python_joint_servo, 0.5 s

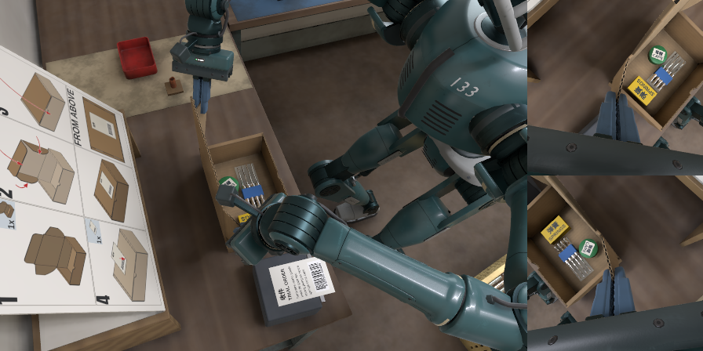R joints 110 44 -104 90 -68 64 -16, 551 -151 940, 24 39 -89, 86 -52 0, 2. L joints 108 43 -100 89 -70 66 -14, 552 141 944, 24 -39 -89, -86 -51 0, 2. Torso joints 263. Base. Camera 622 376 1591, -19 -44 -88, -94 33 4
right.servo_j([1.928, 0.762, -1.811, 1.571, -1.194, 1.121, -0.276])
right.gripper.move(0.002)
left.servo_j([1.882, 0.743, -1.737, 1.558, -1.229, 1.157, -0.253])
left.gripper.move(0.002)
torso.move(0.263)
base.move(0.000, 0.000, 0.000)

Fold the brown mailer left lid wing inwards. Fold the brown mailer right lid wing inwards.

right.servo_j([2.108, 0.649, -1.978, 1.807, -1.522, 1.083, 0.854])
right.gripper.move(0.001)
left.servo_j([2.036, 0.645, -1.877, 1.797, -1.574, 1.155, 0.876])
left.gripper.move(0.000)
